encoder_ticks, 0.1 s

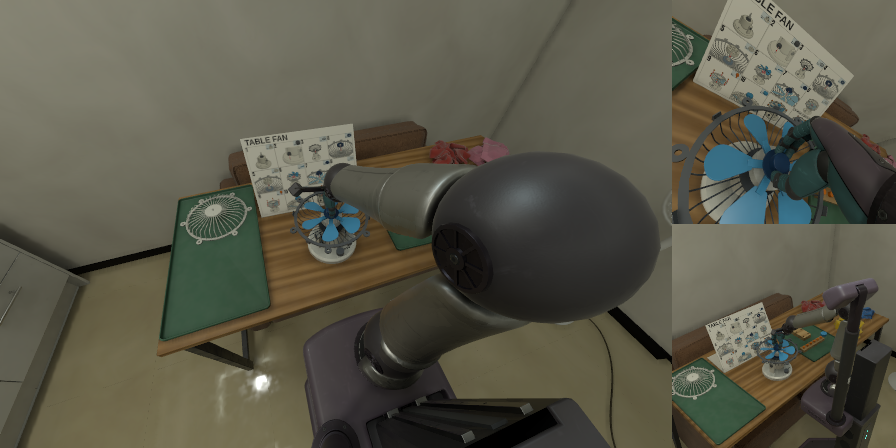R joints -18 -1 -16 125 -22 21 32, 458 8 189, 0 1 -100, 98 -19 0, 22, tips 14 27 124, 24 63 126, 6 64 125, -10 43 56, -22 42 51. Torso joints 628. Base. Camera 13 131 706, 59 -18 -79, -30 -95 0
1839,2037,1869,3471,1792,2290,2417,22,14,27,124,24,63,126,6,64,125,-10,43,56,-22,42,51,628,0,0,2048

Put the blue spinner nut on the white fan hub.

1814,2055,1914,3454,1575,2405,2810,7,18,46,118,22,53,122,6,54,121,-11,42,56,-22,42,50,628,0,0,2048
